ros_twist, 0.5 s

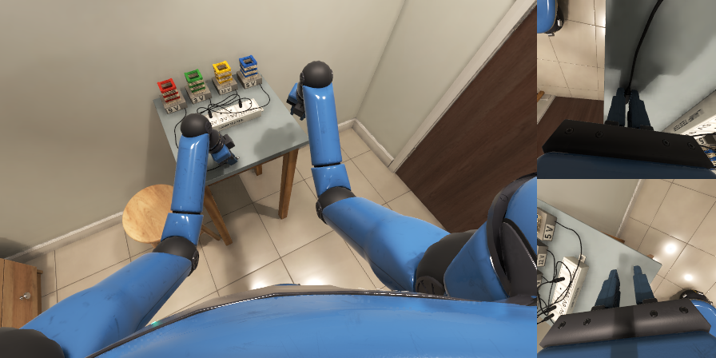R 673 -230 907, 41 -1 -91, -58 -77 -25, 26. L 594 18 817, 17 -30 -94, 96 28 9, 11. Camera 96 -13 1501, 50 -10 -86, -19 -98 0

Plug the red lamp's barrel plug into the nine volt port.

right_twist: {linear: {x: 0.000, y: 0.000, z: 0.000}, angular: {x: 0.00, y: 0.00, z: 0.00}}
right_gripper: {position: 0.026}
left_twist: {linear: {x: 0.053, y: 0.004, z: 0.108}, angular: {x: 0.37, y: -0.22, z: -0.31}}
left_gripper: {position: 0.000}
